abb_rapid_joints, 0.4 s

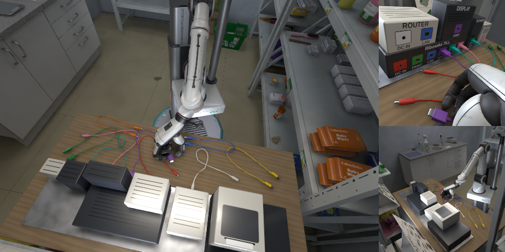R joints 19 -9 139 -70 33 116, 494 -223 0, 38 4 -92, 9 -100 0, 16, tips 24 40 154, 25 93 156, 9 62 106, -14 57 93, -30 56 84. Torso joints 343. Base. Camera 866 -269 810, -54 18 -82, 23 97 5
MoveAbsJ [18.6,-9.4,139.4,-70.3,33.3,115.7], vmax, fine, tool0;
g_MoveTo 15.6;
Set_thumb [24.3,40.3,154.3];
Set_index [24.8,92.6,156.2];
Set_middle [9.0,61.8,105.5];
Set_ring [-14.0,57.2,93.5];
Set_little [-29.9,55.7,84.3];
Set_torso [342.5];
Set_base [0.0,0.0,0.0];

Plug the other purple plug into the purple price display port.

MoveAbsJ [18.6,-9.1,140.0,-71.9,32.7,118.0], vmax, fine, tool0;
g_MoveTo 16.0;
Set_thumb [24.2,39.4,154.3];
Set_index [24.6,91.9,156.1];
Set_middle [9.0,62.3,105.6];
Set_ring [-14.1,57.5,93.6];
Set_little [-29.8,55.6,84.8];
Set_base [0.1,-0.1,0.0];
